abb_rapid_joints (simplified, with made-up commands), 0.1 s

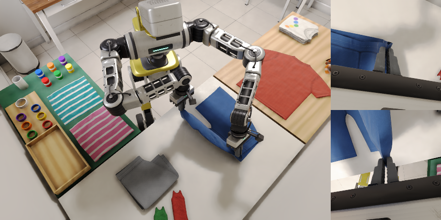R joints 89 10 -82 107 -94 99 -109, 350 28 160, 10 -1 -100, 43 -90 5, 7. L joints 95 33 -105 74 79 -63 73, 625 207 99, 40 3 -91, 42 -89 16, 5. Torso joints 333. Base. Camera 864 -177 1061, -50 12 -86, 29 96 -3
T_ROB_R: MoveAbsJ [89.3,10.0,-81.7,107.2,-93.7,99.5,-109.1], v10, fine, tool0;
T_ROB_R: g_MoveTo 6.8;
T_ROB_L: MoveAbsJ [94.5,32.6,-105.1,73.7,78.7,-62.6,73.1], v10, fine, tool0;
T_ROB_L: g_MoveTo 5.5;
Set_torso [333.4];
Set_base [0.0,0.0,0.0];

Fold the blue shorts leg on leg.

T_ROB_R: MoveAbsJ [93.0,5.9,-83.2,105.7,-91.5,97.9,-106.1], v200, fine, tool0;
T_ROB_R: g_MoveTo 7.4;
T_ROB_L: MoveAbsJ [95.0,36.3,-105.0,77.5,77.5,-61.1,73.9], v200, fine, tool0;
T_ROB_L: g_MoveTo 6.9;
Set_torso [338.2];
